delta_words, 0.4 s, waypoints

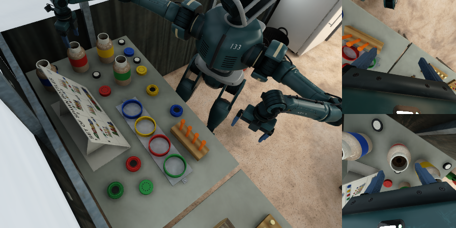R -390 793 877, 1 100 2, 22 -2 98, 80. L 396 754 404, 0 100 0, 84 0 -54, 110. Base. Camera 996, 10 85 52, 99 -12 0

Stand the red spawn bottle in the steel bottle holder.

R left 3 down 54 away 2 tipnear 1 L right 0 B500500500
